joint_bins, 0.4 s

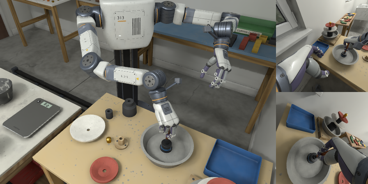R joints 71 0 -61 56 37 -69 32, 718 60 112, 2 -2 -100, 95 30 2, 0, tips 15 37 124, 23 48 125, 5 57 126, -10 43 56, -22 42 51. L joints 76 69 -65 110 76 -59 63, 580 261 243, 9 -49 -87, -98 -18 0, 60, tips 15 -10 124, 23 -84 126, 6 -84 125, -10 -40 66, -21 -38 60. Torso joints 634. Base. Camera 1250 -162 782, -76 14 -63, 18 98 0

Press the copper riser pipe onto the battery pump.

126 128 128 127 127 130 128 0 128 128 128 128 128 128 128 128 128 128 128 128 128 128 128 128 128 128 128 128 128 128 158 128 128 128 128 128 128 128 128 128 128 128 128 128 128 128 128 128 128 128
